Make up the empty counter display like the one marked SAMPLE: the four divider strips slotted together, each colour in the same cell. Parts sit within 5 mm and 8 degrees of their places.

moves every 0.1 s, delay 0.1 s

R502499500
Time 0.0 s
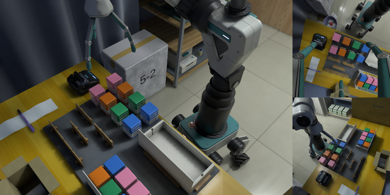C549 R464629423500600500553500415175t500404700i583548700m417548700e467571511

B502505500
B508516500
B516530500
B521541500
B521542500
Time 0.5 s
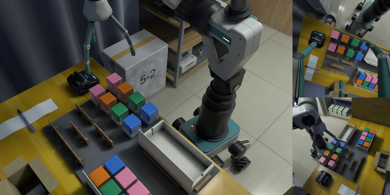C549 R464629415501600499553499415175t500404700i583548700m417548700e467571503

R504497496 B517534500
B510518500
hold
hold
hold
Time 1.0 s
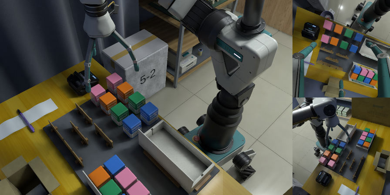C549 R467629399500600501553500415175t500404700i583548700m417548700e469571488

hold
hold
hold
hold
hold
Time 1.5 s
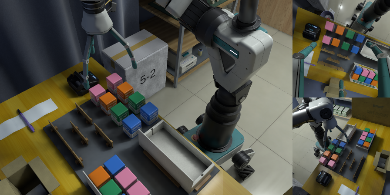C549 R466629401500600500553500415175t500404700i583548700m417548700e468571489

hold
hold
R495503496500495500500t500503500i497499500m503499500
R488508491500488500500t500509500i492496500m508496500
R482515486500470500500t500512500i490494500m510494500
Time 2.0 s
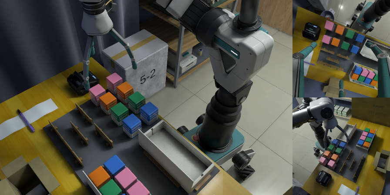C549 R465629400500600500555500417175t500406700i581547700m419547700e468571488

R479519485500452500500t500511500i491494500m509494500
R479521485500438500500t500511500i491494500m509494500e485521485
R479521486500431500500t500511500i491495500m509495500e486521487
R481521486500428501500t500511500i490495500m510495500
R481521487499427501500t500511500i490495500m510495500
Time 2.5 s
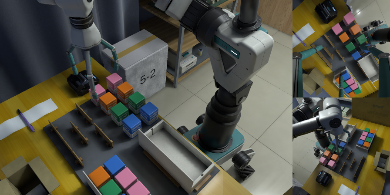C549 R457637395501600500595499469137t500426700i565537700m435538700e464577483

R481521487499427501500t500511500i490494500m510494500
R481521487500426500500t500511500i491494500m509494500e489521487
R482521487500426500500t500511500i490494500m510494500e490520486
R482520486500426500500t500511500i490494500m510494500e491518486
R482520487500426500500t500511500i490494500m510494500
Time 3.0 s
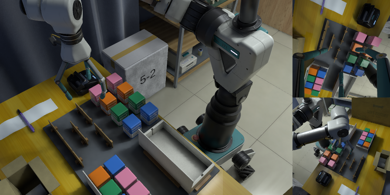C549 R449646390501600501579499561101t500444700i550528700m450529700e459585478

R481520487499426500500t500512500i490494500m510494500
R481521487499426500500t500512500i490494500m510494500
R481521487499427500500t500512500i489494500m511494500
R481521487499427501500t500512500i489494500m511494500e494517488
R481521487500426501500t500512500i489494500m511494500
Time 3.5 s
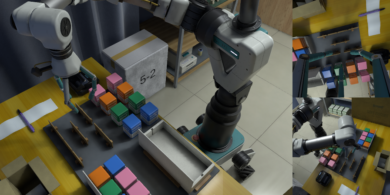C549 R441654385501600500494500600063t500463700i534519700m467519700e456593472

R481521487500426501500t500513500i489494500m511494500
R481521487500426500500t500513500i489494500m511494500
R481521487499426500500t500513500i489494500m511494500
R482521487499426500500t500506500i491494500m509494500e496516486
R482520487499426500500t500504500i495497500m505497500
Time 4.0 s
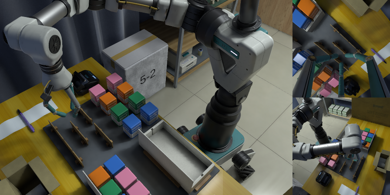C549 R433662380500600500414500551023t500484700i516510700m484510700e454599467

R481521487500426501500t500504499i496498499m504498499
R481521486500426501500t500502500i499500500m501499500
R480522486500429501500
R481521487500441500500t500499500
R483520488500457500500
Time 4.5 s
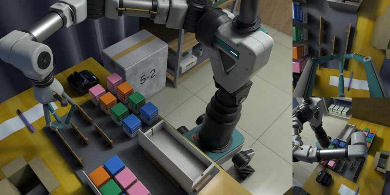C549 R425671375500600500409500459015t500487700i512507700m488507700e453604461

R488514492500475500500
R494507495
hold
hold
hold
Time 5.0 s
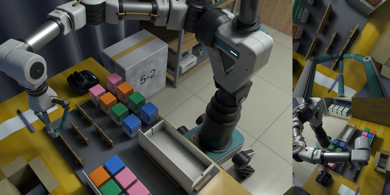C549 R421676373500600500425500434015t500486699i513507700m488507700e453608456

hold
hold
hold
R502498500
R503497499
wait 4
R501508500
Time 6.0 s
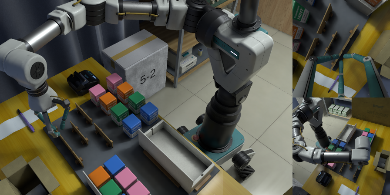C549 R422675372500600500425500434015t500486699i513507700m488507700e453608456

R501517500
R501528500
R501534500
R501532500
R501526500e500511501
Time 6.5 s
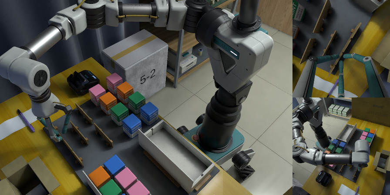C549 R421684372500600500425500434015t500486699i513507700m488507700e452611456

R501516500
hold
R502502500
hold
hold
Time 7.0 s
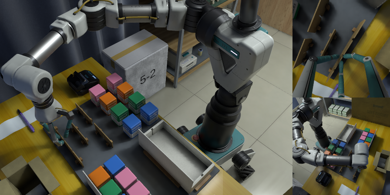C549 R421689372500600500425500434015t500486699i513507700m488507700e452613456

hold
Rt500502500i497498500m503499500
Rt500505500i495497500m505497500
Ri495497500m505497500
Rt500505500i495497500m505497500
Rt500500501i495497500m505497500
Rt500501500i498499499m502499499
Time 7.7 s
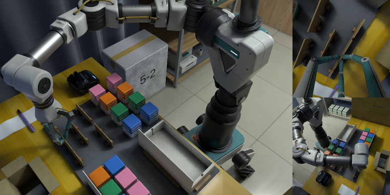C549 R421689373500600500425500434005t500491700i508505700m492505700e452613456

Rt500507497i492495496m508495496
Rt500514494i486491492m515491492
R502497500t500518492i481488490m520487490
R502489500m518487490
R502478500t500516494i483487491
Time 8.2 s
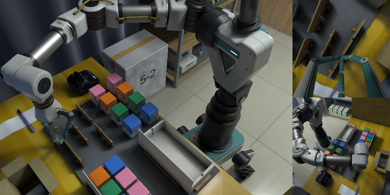C549 R421689373500600500425500434000t500493699i504504699m495504699e452613456

R504461499t500515494
R509448498
R522441497i481488491m519488491
R537441495
R553452494
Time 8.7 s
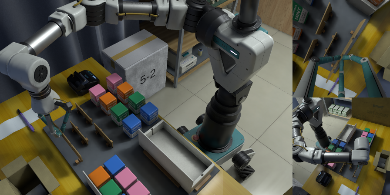C549 R423676372500600500425500434000t500493698i504503699m496503699e453607457

R565464493
R573478492
R577487491e502491497
R579492491e503490492
R580494491
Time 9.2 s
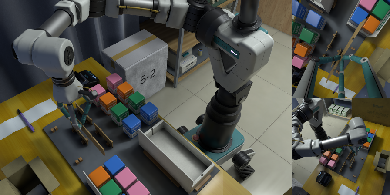C549 R447663369500600500425500434000t500493698i504504699m496504699e454600457

R580495491
R580495491
R580496491
R580496491
R580496491e509490469
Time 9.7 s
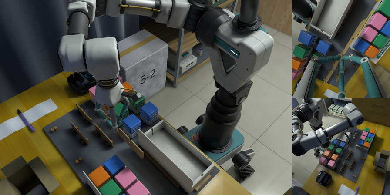C549 R477661365499600500425500434000t500493698i504504699m496504699e456596451

R580497491e511489466
R579501491e513490463
R576508492e514494461
R567520493
R555532495
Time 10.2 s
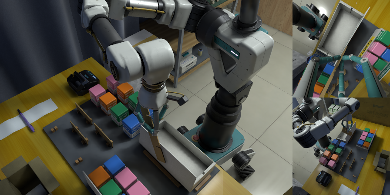C549 R507661361499600500425500434000t500493698i504504699m496504699e460592436

R538536496
R526537500
R520533503t500501501m524476488
R516527505t500495504
R516521506
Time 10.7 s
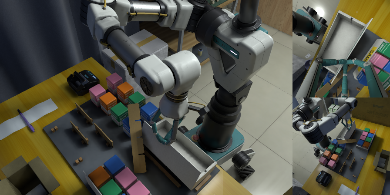C549 R517668358497600497424496435030t500515688i497523698m491524702e463593427

hold
R511513506
Rt500502499
R509509507t500501499i490472493m523471488
R506507505t500499501i493474495m520472491
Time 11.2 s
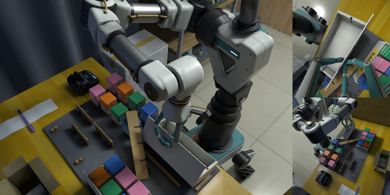C549 R519671358497600497425496435020t500505694i497520697m491521701e464594426

R502506502t500497502i495475496m518474492
R499504500t500497502i496477497m516475493
R496502498t500498501i497479497m515477493
R494501496t500499500i496482498m513480494
R492499494i496484498
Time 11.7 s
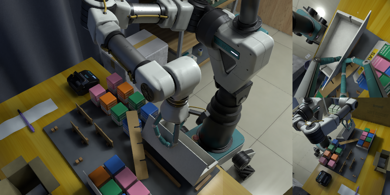C549 R518671357498600499425498434008t500499697i500513697m492514701e463595426

R491502493t500503499i496487498m512486494
R490504492m511488494
R490507492i496492498m511491495
R491509492
R492510493
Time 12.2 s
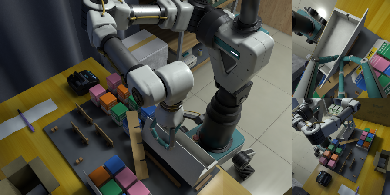C549 R515672355500600500425500434002t500492700i501504698m493505700e463597426

R493510493
R496507495
R498504497m510494496
hold
hold
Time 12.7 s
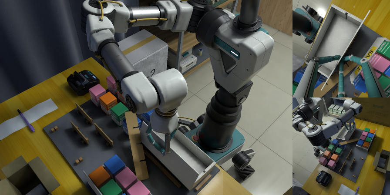C549 R512675353500600500425500434001t500492699i502504698m493504700e462599426

hold
Rt500507498i496495498
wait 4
R501503498
R501506497
R500508496
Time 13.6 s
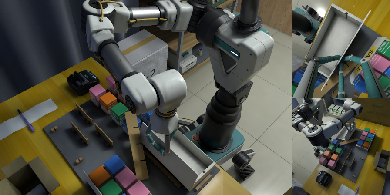C549 R512676352500600500425500434001t500492700i502504698m493504700e462600426

R499509496
R498509497e499504500
R498509497
R498509497
R498508497
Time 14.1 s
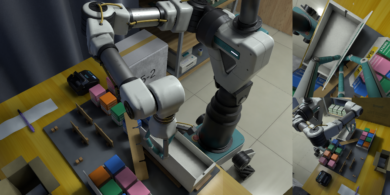C549 R511680351500600500425500434001t500492700i502504698m493504700e462601425

R498506498
hold
hold
hold
Rt500505498i496496498m507496497
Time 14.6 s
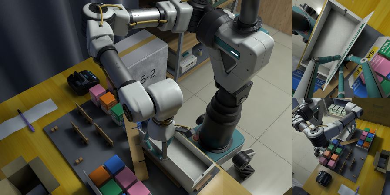C549 R510681351500600500425500434000t500492700i502504698m494504700e462602425

Rt500502499i499499499m502499499
Rt500499500i501500500m499500500
Rt500499500i501501500m499501500
Rt500498500i502501500m498501500
Rt500498500i502501500m498501500
Rt500495500i506503501m495503500
Rt500490500i512505501m491505499
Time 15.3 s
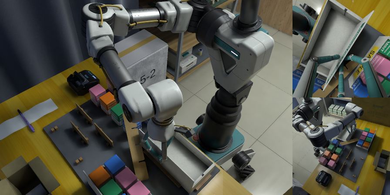C549 R510682351500600500425500434007t500489700i505505698m490506700e462602425

Ri511505501
hold
Rt500499500i503501500
hold
R502497499
R502489500i501500500
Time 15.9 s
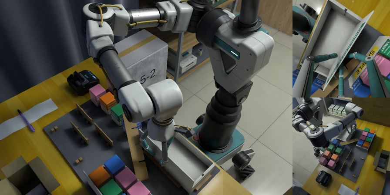C549 R510682351500600500425500434028t500479700i517510699m482511699e462602425

R501478500
R499465504500501503500
R496458508500501506500
R493462514500503513500
R490472519500504519500
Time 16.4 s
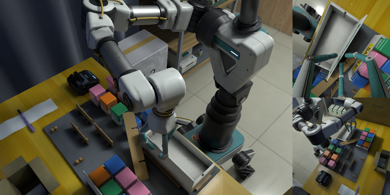C549 R509672352497600500424497435029t500479700i518510699m482511699e463598426

R488483523500505524500
R487490525500505526500e516462499
R486494526500506527500
R485496526500506527500
R485499525500506527500
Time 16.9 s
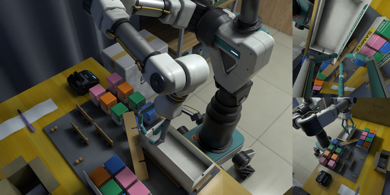C549 R502666361466594501425474440029t500479700i518510699m482511699e468583426

R484500525500506527500
R484502526500505527500e528475481
R485505525500505526500e532471480
R488512520500504520500e528479480
R492517514500503513500e518491483
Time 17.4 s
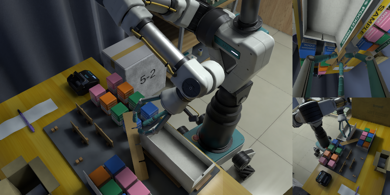C549 R493666371436577504434449445029t500479700i518510699m482511699e478572420

R496516508
hold
hold
R501500500
hold
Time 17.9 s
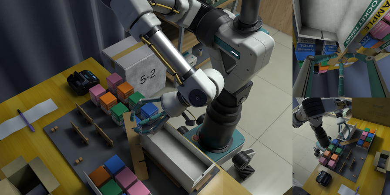C549 R491670374430571506438443446029t500479700i518510699m482511699e483570415

hold
R501505500
R501511500
R501517500
R501519500499499500500
R501519500
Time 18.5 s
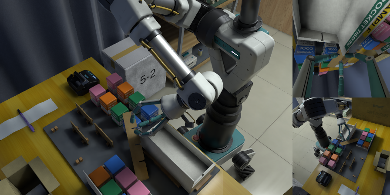C549 R491673374430572506437443446029t500479700i518510699m482511699e482572414

R500517500
R497512498
R493507496
R491503495
R492500496
